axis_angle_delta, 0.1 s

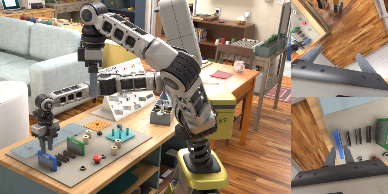R 592 -136 98, 0 0 -100, -67 -74 0, 26. L 392 242 512, 0 0 -100, 0 100 0, 110. Base. Camera 382 1289 878, -13 -93 -35, -99 12 5

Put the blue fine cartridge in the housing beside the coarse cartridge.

right position: 0.0 0.1 -0.6
left position: 0.0 0.0 0.0
base: 0.0 0.0 0.0
